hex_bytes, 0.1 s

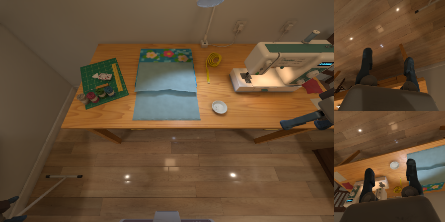R 337 257 94, 0 100 0, -100 0 0, 72. L -572 548 -143, 0 100 0, -75 0 66, 72. Base. Head 0 63. Camera 667, 0 89 45, 100 0 0

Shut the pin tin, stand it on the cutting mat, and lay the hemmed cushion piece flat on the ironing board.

7CD81985A800800772000778800800801804858000800800800800800
